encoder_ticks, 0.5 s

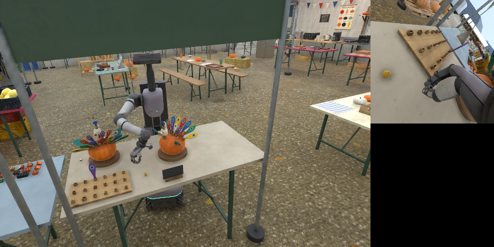R joints 77 25 93 74 -131 -100 116, 587 -123 69, -1 5 -100, 38 -93 -5, 4, tips 14 29 104, 19 42 104, 5 49 106, -8 34 49. Torso joints 770. Base. Camera 1842 120 936, -90 7 -43, 10 99 -5
2924,2327,3106,2887,556,914,3372,4,14,29,104,19,42,104,5,49,106,-8,34,49,770,0,0,2048

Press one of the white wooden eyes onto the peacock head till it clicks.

3158,2540,3083,3046,913,839,3497,0,13,36,102,19,42,105,5,41,103,-9,35,48,769,0,0,2048
